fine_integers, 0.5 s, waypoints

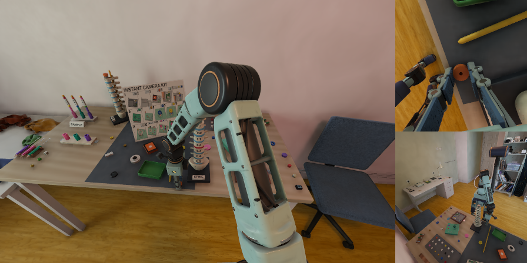R 440 216 21, -1 -1 -100, 99 -12 -1, 27. Base. Camera 6 133 703, 77 -2 -63, -2 -100 0
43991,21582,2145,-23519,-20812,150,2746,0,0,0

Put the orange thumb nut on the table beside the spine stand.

43996,21569,2146,-23520,-20807,142,3866,2,-1,0
